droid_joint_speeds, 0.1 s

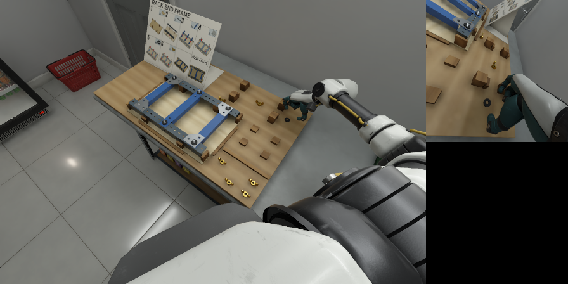R joints -5 62 80 79 -46 -27, 401 -578 73, 0 0 -100, 99 17 0, 36, tips 15 10 117, 15 80 113, 7 43 74, -10 40 66, -21 39 59. Torso joints 440. Base. Head -26 57. Camera 54 -37 709, 48 -23 -84, -44 -90 0

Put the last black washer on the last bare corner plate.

[-0.29, -0.06, 0.33, -1.09, 0.22, 1.77, 0.76, 0.014, 0.055, 0.004, 0.014, -0.045, 0.002, 0.000, 0.000, 0.000, 0.000, 0.000, 0.000, 0.000, 0.000, 0.000, 0.000, 0.000, 0.000, 0.00, 0.00, 0.00]
